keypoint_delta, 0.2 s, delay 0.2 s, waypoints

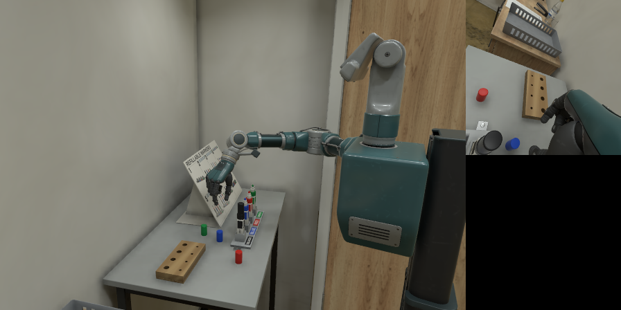R -37 453 1068, 0 100 0, -64 0 -77, 23, tips 15 20 124, 15 73 125, 6 43 74, -10 40 66, -21 39 60. Base. Camera 617, 0 26 97, 100 -1 0

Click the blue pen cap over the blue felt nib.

R490580500498500507502500493t500500500i500500500m500500500r500500499l500501499 B500500500
